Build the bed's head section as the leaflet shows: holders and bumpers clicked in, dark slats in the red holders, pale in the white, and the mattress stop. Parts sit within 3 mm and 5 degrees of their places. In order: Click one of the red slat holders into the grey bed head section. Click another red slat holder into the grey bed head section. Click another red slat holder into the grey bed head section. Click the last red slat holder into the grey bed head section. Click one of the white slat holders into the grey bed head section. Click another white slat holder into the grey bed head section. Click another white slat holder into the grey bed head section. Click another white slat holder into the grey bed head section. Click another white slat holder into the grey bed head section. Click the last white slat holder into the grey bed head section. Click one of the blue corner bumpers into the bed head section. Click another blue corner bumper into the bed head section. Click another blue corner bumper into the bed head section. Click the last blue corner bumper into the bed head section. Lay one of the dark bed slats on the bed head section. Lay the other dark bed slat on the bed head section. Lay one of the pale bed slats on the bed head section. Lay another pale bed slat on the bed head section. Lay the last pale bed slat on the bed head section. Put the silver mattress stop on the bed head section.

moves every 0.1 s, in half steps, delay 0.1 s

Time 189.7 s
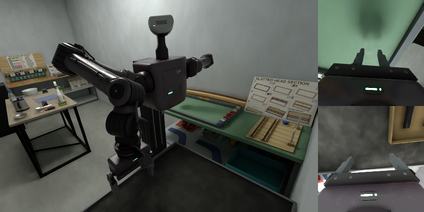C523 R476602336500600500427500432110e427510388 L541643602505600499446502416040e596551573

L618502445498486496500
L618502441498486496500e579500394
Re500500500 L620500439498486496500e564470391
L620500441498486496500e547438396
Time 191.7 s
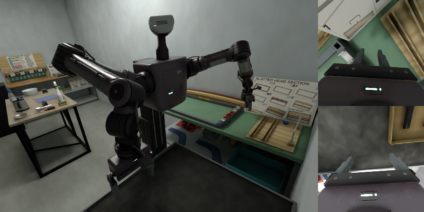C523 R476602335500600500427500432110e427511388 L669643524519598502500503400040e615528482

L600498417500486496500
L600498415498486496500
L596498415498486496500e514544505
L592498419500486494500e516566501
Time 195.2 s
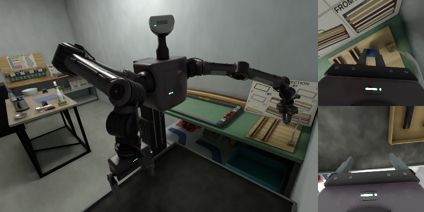C523 R476602335500600500427500432110e427510388 L711651486524597505519500402024e622557490

L492448507500502500500
L487452515500506500500e493472480
L478466530500512500500
L471480544500518502500
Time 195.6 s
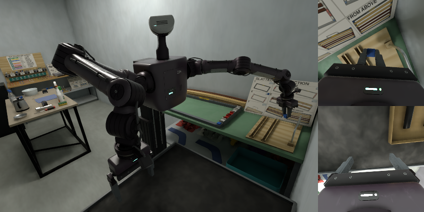C523 R476602335500600500427500432110e427511388 L709640488525597504516500401024e620549485

L464490559500522500500
L455496571500528500500
L450498582500532500500
L446498588500534500500
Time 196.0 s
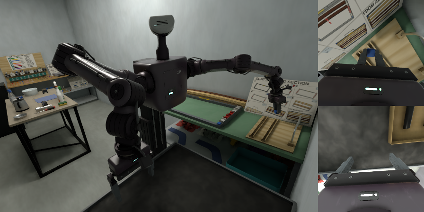C523 R476602335500600500427500432110e427511388 L701638502525597499497500400024e618545480

L444500590500536502500
L444500590500536502500
L444500590500536500500
L444500588500536500500
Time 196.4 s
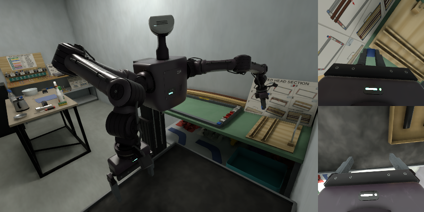C523 R476602335500600500427500432110e427511388 L689638521523597493470500405024e619546482

L444500590500536502500e518506549
L444500590500536500500e521490565
L446498586500536500500e517474571
L450498580500534500500e511462573
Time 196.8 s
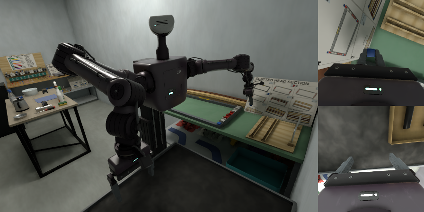C523 R476602335500600500427500432110e427510388 L677638541521597487445500417024e623546493

L457500567500528500500e507468570
L466502555500522502500e502476558
L475506538502516502500e499480542
L482512525500510500500
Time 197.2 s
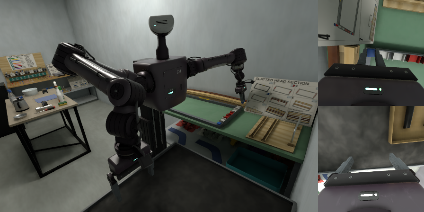C523 R476602336500600500427500432110e427510388 L668639555517597483429500429024e625539508

L489518513
L496520504500502500500
L498516502
L498510500
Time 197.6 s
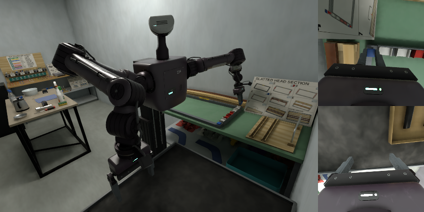C523 R476602336500600500427500432110e427511388 L667643557516597482427500432024e625540513

L498504500
hold
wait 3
L500498500
hold
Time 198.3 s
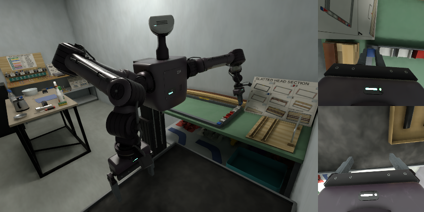C523 R476602336500600500427500432110e427511388 L667644557516597483427500432024e625541514

hold
hold
L498510500
L498520500
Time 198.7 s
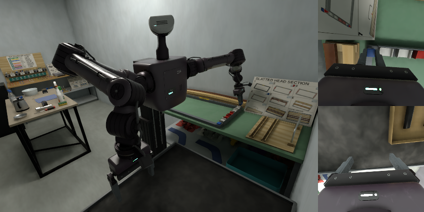C523 R476602336500600500427500432110e427511388 L667645557516597482427500432024e625542514

L498518500
L498512502
L498508500
L498506500
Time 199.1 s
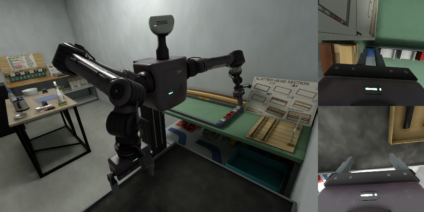C523 R477602336500600500427500432110e427511388 L667649557516597482427500432024e625543514

hold
hold
hold
L498504500
L498512500
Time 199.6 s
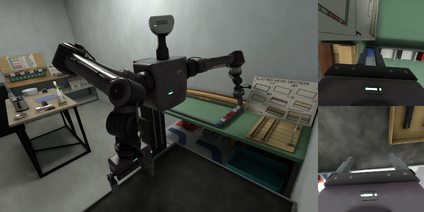C523 R476602336500600500427500432110e427511388 L667649557516597483427500432024e625544515

L498516500
L500516500
L500518500
L500522500
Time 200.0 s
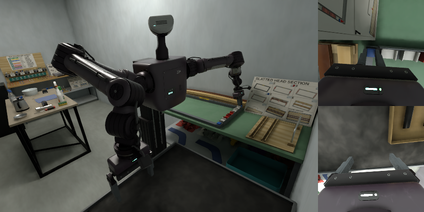C523 R476602335500600500427500432110e427510388 L667651557517597482427500432024e625545516

hold
L500520500
L500508500
L500498500
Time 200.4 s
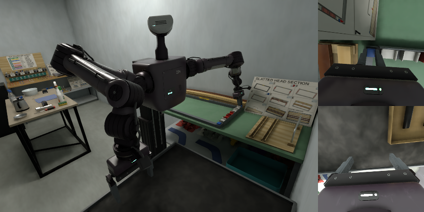C523 R476602335500600500427500432110e427511388 L667651557517597483427501432024e625545516

L500494500500500500500
hold
hold
hold
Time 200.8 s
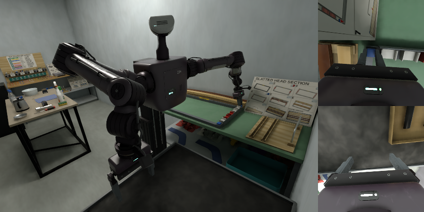C523 R477602336500600500427500432110e427511388 L667651557517597483427500432024e625545515

L498498500
hold
hold
hold
L498498500500500500510
L498498500500500500507
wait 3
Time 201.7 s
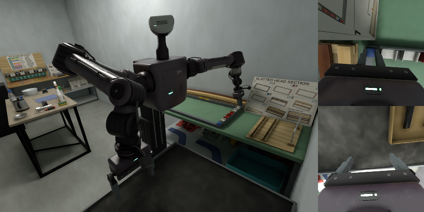C523 R476602336500600500427500432110e427511388 L667651557517597483427501432025e625545515

hold
hold
L498488500
L498476500
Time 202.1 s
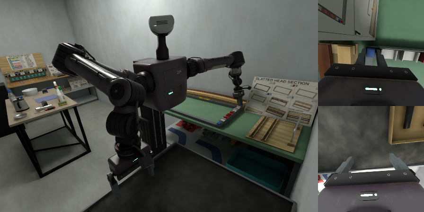C523 R476602336500600500427500432110e427511388 L667651557517597483427500432031e625545515

L498464504
L495454510500500500526
L486464525502500502500
L479482544e498492526
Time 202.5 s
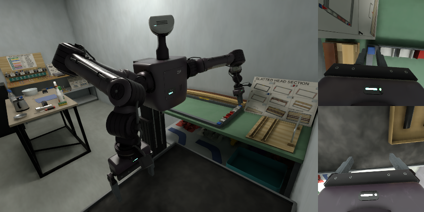C523 R476602336500600500427500432110e427511388 L667644558517597483427501432031e625541514

L471494570502500504500e496492550
L461498593504500506500e493498565
L454500608506500506500
L450500614506498506500e484510579
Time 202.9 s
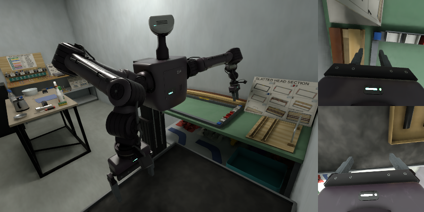C523 R476602336500600500427500432110e427511388 L661642573514598486427500432055e624540524

L448498616507498508500e476506586
L448500616506500506500
L448500618506500506500
L448498618506498506500
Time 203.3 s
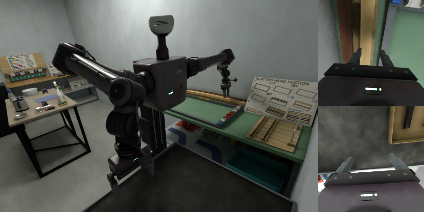C523 R476602336500600500427500432110e427511388 L648642602508599491427500431057e617545548

L452498608506498506500
L457500595506500506500
L464500583506500504500
L472500562504500502500
